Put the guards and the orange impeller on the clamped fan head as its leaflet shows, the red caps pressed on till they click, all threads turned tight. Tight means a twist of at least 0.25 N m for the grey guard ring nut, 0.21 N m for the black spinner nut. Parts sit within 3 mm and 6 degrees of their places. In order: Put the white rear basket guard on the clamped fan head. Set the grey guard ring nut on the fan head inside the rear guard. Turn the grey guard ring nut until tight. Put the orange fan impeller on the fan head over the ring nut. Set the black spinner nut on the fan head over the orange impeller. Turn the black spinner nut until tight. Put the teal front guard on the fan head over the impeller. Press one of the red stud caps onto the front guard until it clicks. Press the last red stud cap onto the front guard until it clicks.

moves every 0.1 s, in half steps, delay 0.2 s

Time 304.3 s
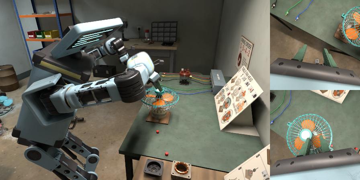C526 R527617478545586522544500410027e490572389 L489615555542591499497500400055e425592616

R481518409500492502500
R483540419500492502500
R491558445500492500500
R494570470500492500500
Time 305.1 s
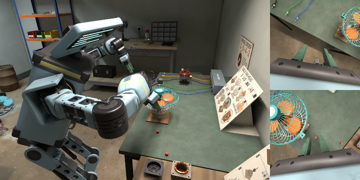C526 R522632448542586528554500416027e476583359 L489615555542591499497500400055e424592616

R502578511500494500500
R502574511500494500500
R500564510500496500500
R498548508500496500500e506518509
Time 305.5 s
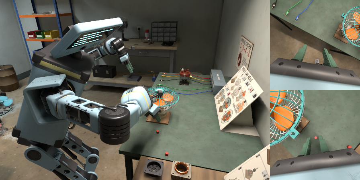C526 R522649451541587529558500418027e478591361 L489615555542591499497500400055e424592616

R502524502
hold
hold
hold
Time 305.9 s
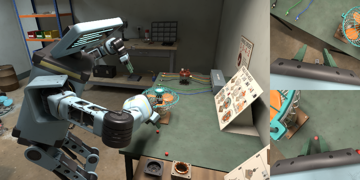C526 R522660452540587530560500420027e480596363 L489615555542591499497500400055e425592616

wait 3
R500514500
R500528500
R500538500
R502538500
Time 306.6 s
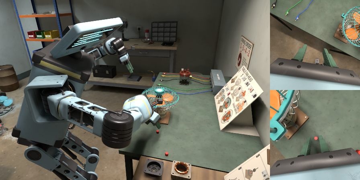C526 R522661452540587530560500420027e480596363 L489615555542591499497500400055e424592616

R502534500
R500528500
R500516500
hold
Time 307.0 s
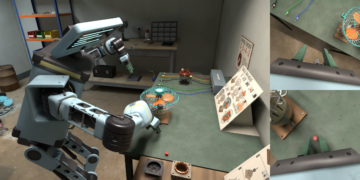C526 R523669452540587530560500420027e480601364 L489615555542591499497500400055e424592616

hold
R500500498500502500473
hold
R500500500500500500500
hold
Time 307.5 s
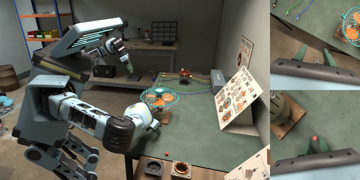C526 R523671452540587530560500420027e480602364 L489615555542591499497500400055e424592616

hold
hold
hold
hold
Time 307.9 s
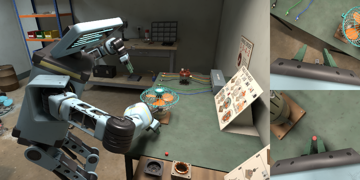C526 R523671452540587530560500420014e480602364 L489615555542591499497500400055e424592616

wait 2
R500476500e501480496
R500452500500498500500
R499428496500490500500
R496414491500478500500
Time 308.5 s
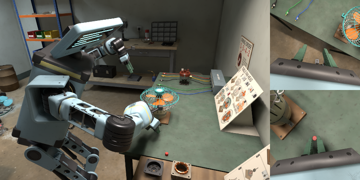C526 R523667452540587530560500420014e480601364 L489615555542591499497500400055e425592616

R494402491500464500500
R491398496500456500500e478446475
R490398510500452500500e488448489
R487400522500452500500
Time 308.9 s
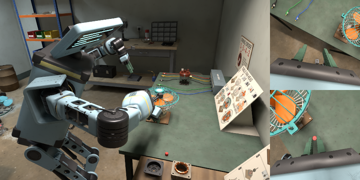C526 R521648450533586537575500434014e477591359 L489615555542591499497500400055e425592616

R489412526500458500500
R491428523500464500500
R495470517500476500500
R498508512500488500500
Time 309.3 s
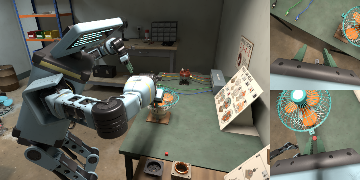C526 R519628455519586546592500462014e475582358 L489615555542591499497500400055e425592616

R499518506
R502506502500498500500
R500500500
hold
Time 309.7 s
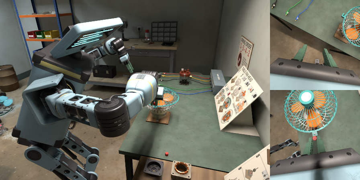C526 R518628457515587548595500470014e477582360 L489615555542591499497500400055e425592616

hold
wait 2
R504506513
R507512524
R507516524
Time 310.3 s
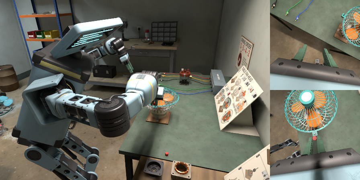C526 R518628457515587548596500471014e477582360 L489615555542591499497500400055e425592616

R505516515
R501518506
R500520500
R500520500
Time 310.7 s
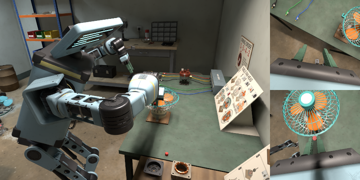C526 R519631461515587548596500471014e480583364 L489615556542591499497500400055e425592616

R500518500
hold
R500518500
hold
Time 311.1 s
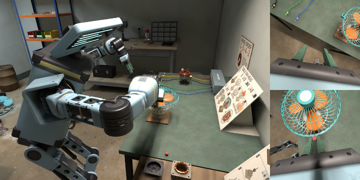C526 R520633461516586549596499470014e480585364 L488615555542591499497500400055e425592616

hold
R500506500e502494502
R500496500e503488507
R500494500
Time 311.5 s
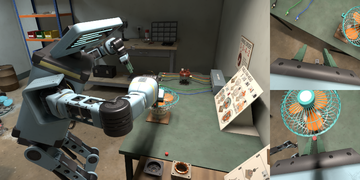C526 R520633461515586549596500470014e480584364 L488615555542591499497500400055e425592616

hold
hold
R500494500500500500513
hold
hold
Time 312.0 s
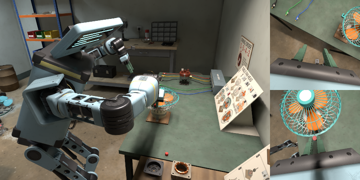C526 R520633461515587548596500471014e480584364 L489615555542591499497500400055e425592616

hold
hold
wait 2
R496482487500502500500
R493464474500506500500
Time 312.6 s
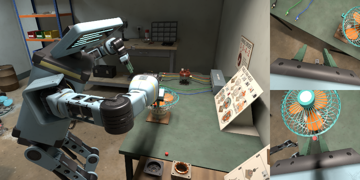C526 R520632461515587548596500471027e480583364 L489615555542591499497500400055e425592616

R486460458500516502500
R482468447499530504500
R480472435499544504500
R476478426497552504500
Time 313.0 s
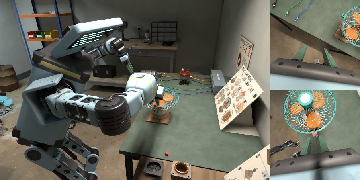C526 R518626456517587546594500465027e477581360 L489615555542591499497500400055e424592616

R473480419495558505500e448482453
R474480417495560505500e449482459
R475480420497558505500
R474480424497554505500
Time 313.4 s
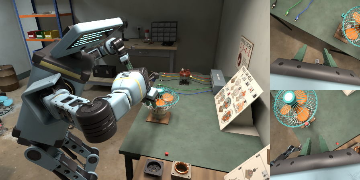C526 R513621440531588536574501433027e466578350 L489615555542591499497500400055e424592616

R478482435497546504500
R484488448497538504500
R489492463497526504500
R493494476498516502500
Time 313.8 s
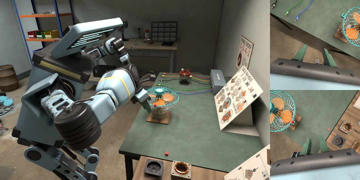C526 R508617424540590519542501409027e456577342 L489615555542591499497500400055e425592616

R496496489498508502500
hold
hold
hold
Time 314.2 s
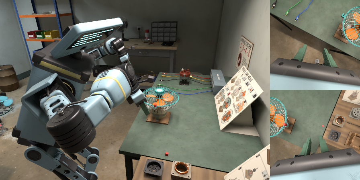C526 R506615418541590512528501404027e453577341 L489615555542591499497500400055e425592616

B500500499
B496499491
B490498477
R496500497 B484497462
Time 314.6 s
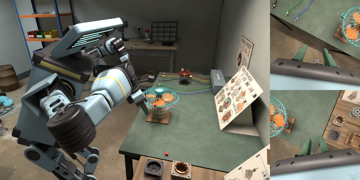C526 R505615417540591512527500404027e452577340 L489616554542591498496500400055e425592615

B478497448
B474496439
B472496433
B471496431
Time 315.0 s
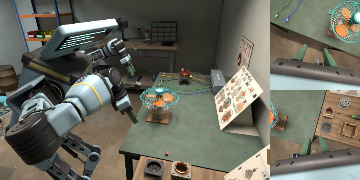C526 R490615401542591507515500401027e433577333 L491615539542591493483500401055e434592609

B472496434
B475497441
B480497452
B486498466
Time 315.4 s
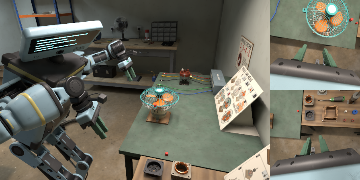C526 R461615379542591498495500400027e391577324 L490615515540591485464500407055e448592595

B492499482
hold
hold
hold
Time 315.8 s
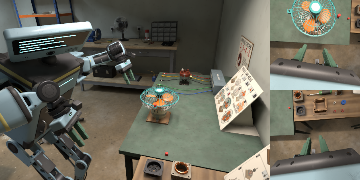C526 R447615372542591495486500401027e368577323 L488615504538591482456500410055e455592586

hold
hold
L500478500
L503458495500500500472
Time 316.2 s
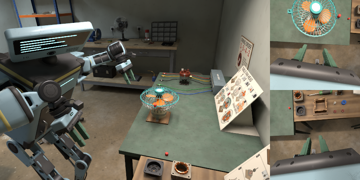C526 R448615372542591495486500401027e369577323 L489615505538591482456500410055e455592586

L512456470500502500500
L524470442500504498500
L534500423500504498500
L537528416498504498500
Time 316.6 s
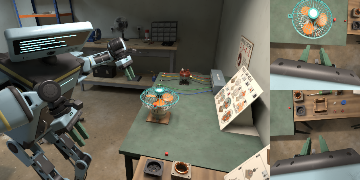C526 R448615372542591494486500401027e369577323 L490608500538590481455500411027e458590582

L538540412498506498500
L538540412498506498500e540512432
L538540412498506498500
L538540414498504498500
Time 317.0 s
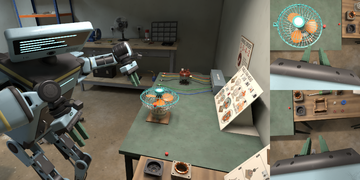C526 R448615372542591494486500401027e369577323 L498613482538590479452500412027e470592566

L538542412498504498500
L538540410496506497500
L538540412496506497500
L538540414499506496500
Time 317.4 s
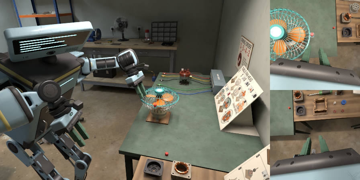C526 R448615372542591494486500401027e369577323 L506622462538589477449500414027e477595550

L540540412499506496500
L540542412496506497500
L538542412496504497500
L538540412498504498500
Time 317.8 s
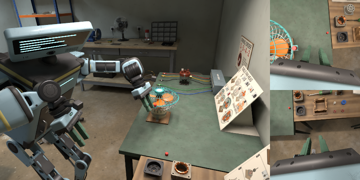C526 R448615372542591494486500401027e369577323 L515631443539589475445500417027e481599533

L540538412499506496500
L540540414497506495500
L536548420496506497500
L531554429498506498500
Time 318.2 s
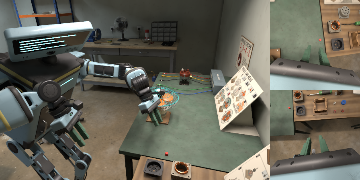C526 R448615372542591494486500401027e369577323 L523640424539588472442500419027e480602514

L522562449498504498500
L514566470496504497500
L509558487
L505544497498502498500
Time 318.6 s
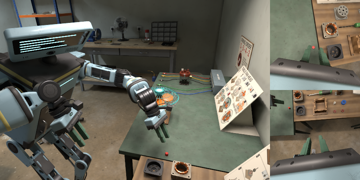C526 R448615372542591494486500401027e369577323 L528652410539587470439500421027e476606497

L502524500
hold
hold
hold
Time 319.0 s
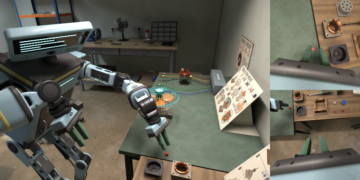C526 R448615372542591494486500401027e369577323 L529660409539587469438500422027e474611496

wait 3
L500514502
L501528504
L501538506
L501538504
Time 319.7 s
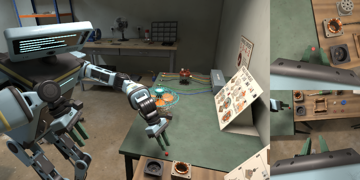C526 R448615372542591494486500401027e368577323 L529662410539587469438500422027e474611496

L500536502
L500526500
L500516500
hold
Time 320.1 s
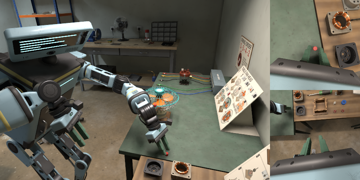C526 R448615372542591494486500401027e368577323 L529670410539587469438500422027e473615496

hold
L498500500500500500473
hold
L500500500
hold
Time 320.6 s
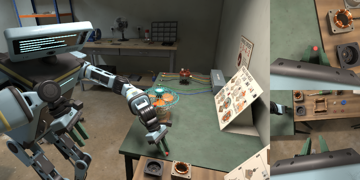C526 R448615372542591494486500401027e368577323 L529671410539587469438500422027e472616496

hold
hold
L500476500
L500450500500502500500
L500422500500506500500
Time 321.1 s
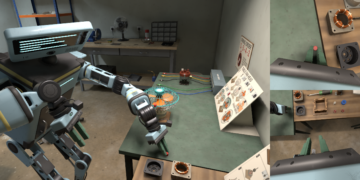C526 R448615372542591494486500401027e369577323 L529671410539587469438500422013e472616496

L500404500500512500500
L498394500500516500500
L498394500500520500500
L498394508502522502500
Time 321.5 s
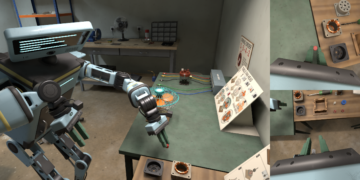C526 R448615372542591495486500401027e368577323 L529656410538586467434500425013e475609498

L500398522502524502500
L505414548500528500500
L508434575500528500500
L510458594500526502500
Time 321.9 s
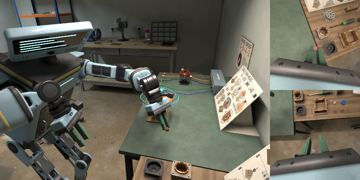C526 R448615372542591495486500401027e368577323 L529632412532587462423500437013e478598502

L512476602500524502500
L512490604500522500500
L511494608500522500500
L513492609500522502500
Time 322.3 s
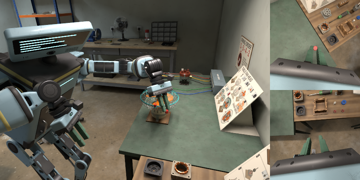C526 R448615372542591495486500401027e368577323 L531622431524587456412500453013e481595519

L513492607500520502500
L511492606502520500500
L511494608502522500500
L511492606500522500500
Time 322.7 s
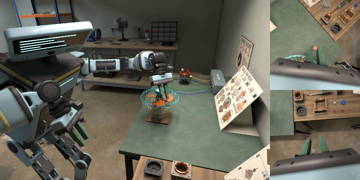C526 R448615372542591495486500401027e368577323 L534620455516586452405500468013e480597538

L513492609500522500500
L511492606500522500500
L511492606500522502500
L511492608502520502500
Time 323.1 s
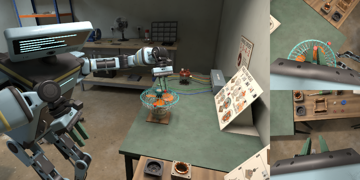C526 R448615372542591495486500401027e368577323 L536618478508586451401501484013e477597552

L511490608502520500500
L511490606500522498500
L511494606500522500500
L511504596502520500500
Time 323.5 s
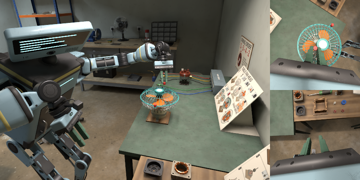C526 R448615372542591495486500401027e368577323 L539616502500587450400500500013e474596560

L510518582502516500500
L506536554502510500500
L504550531500506500500
L502550513
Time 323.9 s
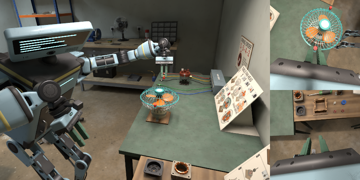C526 R448615372542591494486500401027e368577323 L541617523493586450401500515013e473593561

L501542504
L500524500
hold
hold
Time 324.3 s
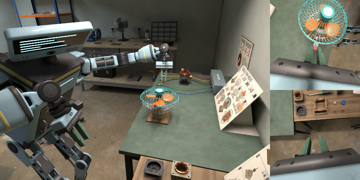C526 R448615372542591494486500401027e368577323 L542627527491586450402500518013e472597563

hold
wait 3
L494504487
L491510476
L492516478
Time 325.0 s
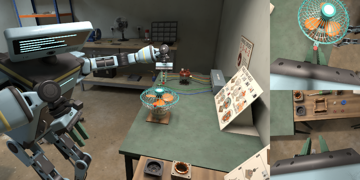C526 R448615372542591494486500401027e369577323 L541628527491586450402500517013e472597563

L494518487
L497518493
L500518498
L500520500
